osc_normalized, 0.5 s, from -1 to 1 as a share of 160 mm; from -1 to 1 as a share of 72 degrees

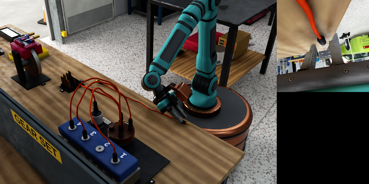R 484 429 28, -42 66 -62, -84 -54 0, 30. Camera 1065 1336 929, -30 -76 -58, -93 38 -1

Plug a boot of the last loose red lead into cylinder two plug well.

[-0.001, 0.003, -0.045, 0.000, 0.000, 0.000, 0.46]
